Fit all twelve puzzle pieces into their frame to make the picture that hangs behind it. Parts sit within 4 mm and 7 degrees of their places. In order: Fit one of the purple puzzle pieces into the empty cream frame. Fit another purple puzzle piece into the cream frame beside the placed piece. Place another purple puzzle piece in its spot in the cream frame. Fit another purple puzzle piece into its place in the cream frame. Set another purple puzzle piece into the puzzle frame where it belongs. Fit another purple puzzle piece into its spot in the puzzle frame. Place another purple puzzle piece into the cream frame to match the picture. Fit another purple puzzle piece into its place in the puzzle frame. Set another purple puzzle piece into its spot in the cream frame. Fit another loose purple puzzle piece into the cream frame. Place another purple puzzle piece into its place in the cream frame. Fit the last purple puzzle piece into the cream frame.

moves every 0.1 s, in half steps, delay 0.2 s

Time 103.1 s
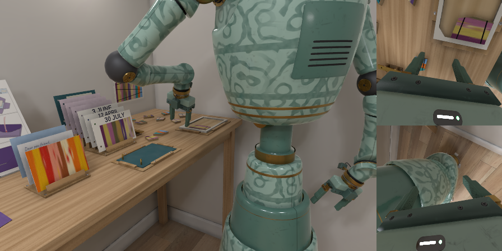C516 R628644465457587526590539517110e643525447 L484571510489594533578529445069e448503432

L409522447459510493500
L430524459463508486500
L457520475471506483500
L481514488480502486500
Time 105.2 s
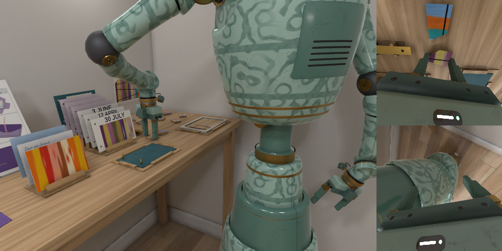C516 R628644465457587526590539517110e643525447 L460580496500600500573500432048e441494432

L533470528532460512500
L550480544543440508500
L564490556548426498500
L571496564550420484500
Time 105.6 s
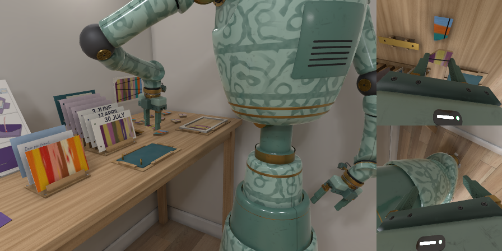C516 R628644465457587526590539517110e643525447 L465570500490598517585517451048e441494429

L574498565539418471500
L573500563522418460500
L572504566501416455500
L570508564482418455500
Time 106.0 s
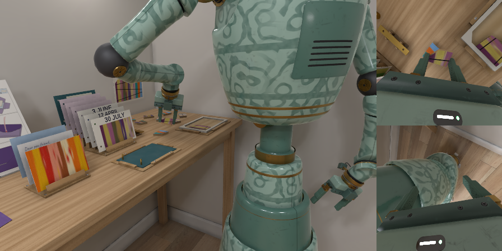C516 R628644465457587526590539517110e643525447 L480569513486592538599510513048e453509432

L566516561468420463500
L559522551463430475500e581528609
L542522534465452485500
L521516518472474493500
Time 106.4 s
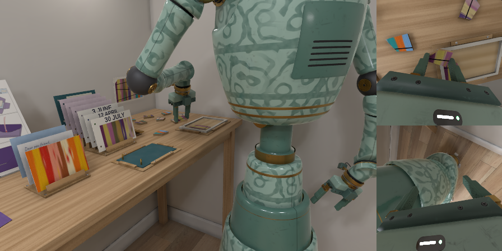C516 R628644465457587526590539517110e643525447 L495572527497599517573491568048e472520453

L508510506486488496500
L503502501496496499500
hold
hold
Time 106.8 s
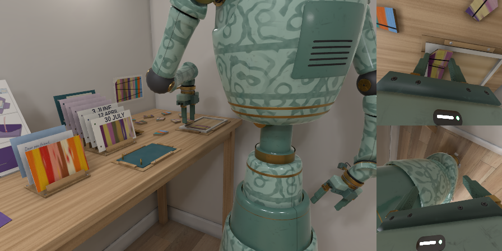C516 R628644465457587526590539517110e643525447 L499576530500600500559500581048e477520461

hold
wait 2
L503504497500496500500
L507510495500494500500
L505514496
